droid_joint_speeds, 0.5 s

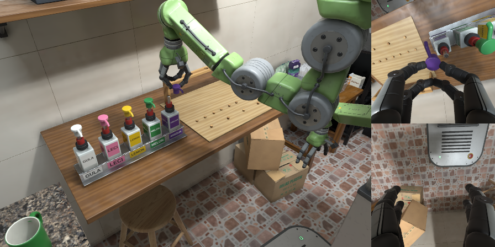R joints -3 -50 45 74 156 83 69, 252 -187 713, 0 0 -100, 0 100 0, 126, tips 18 -74 147, 18 74 147, -18 74 147, -18 -74 147. L joints 22 2 86 36 121 155 -9, 544 348 1135, 18 -6 -98, 26 97 -1, 22, tips 19 18 145, 18 -20 146, -18 -4 140, -18 5 140. Torso joints 794. Base. Camera -244 773 1584, 70 -41 -58, -53 -85 -3

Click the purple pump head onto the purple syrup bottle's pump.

[0.00, 0.00, 0.00, 0.00, 0.00, 0.00, 0.00, 0.00, 0.000, 0.000, 0.000, 0.000, 0.000, 0.000, 0.000, 0.000, 0.000, 0.000, 0.000, 0.000, 0.10, 0.14, -0.10, -0.06, 0.05, -0.03, -0.07, 0.94, 0.000, 0.000, 0.000, 0.000, 0.000, 0.000, 0.000, 0.000, 0.000, 0.000, 0.000, 0.000, 0.000, 0.000, 0.000, 0.000]
